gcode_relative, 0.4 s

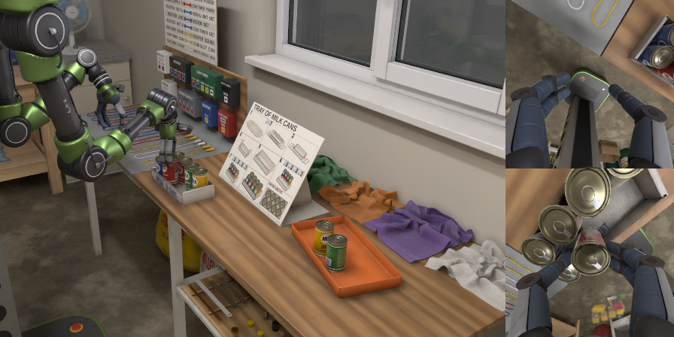R 516 13 910, 0 0 -100, -64 -77 0, 46, tips 0 -32 145, 12 31 147, -12 32 146. L 401 218 993, 8 0 -100, 40 -91 3, 56, tips 0 37 145, 12 -36 147, -12 -36 147. Base. Camera -205 -1528 1638, 52 75 -41, 83 -56 1

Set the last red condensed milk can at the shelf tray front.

T1 G91 G1 X1.1 Y1.3 Z-18.4 A0.0 B0.0 C0.0 S31.3
T2 G91 G1 X0.0 Y0.0 Z0.0 A0.0 B0.0 C0.0 S56.0
